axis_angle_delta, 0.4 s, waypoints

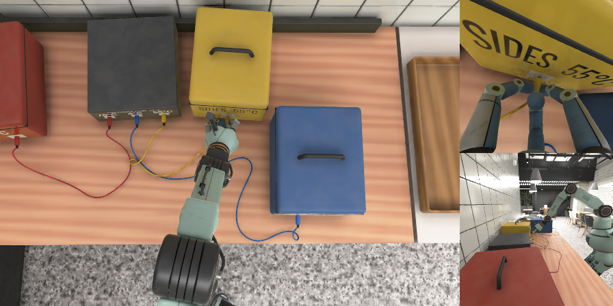R 657 154 47, 70 14 -70, 17 -98 -3, 13, tips 0 -12 138, 1 10 144, 18 -11 96. Base. Camera 377 38 1192, 17 6 -98, 41 -91 2

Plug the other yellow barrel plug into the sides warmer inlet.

position: 0.4 -0.2 0.0; rotation: 0.00 -0.04 1.00 6.4; gripper: 0.0; thumb: 0.0 0.9 -0.5; index: -0.2 -1.5 -0.5; middle: 0.0 0.0 0.0
base: 0.0 0.0 0.0
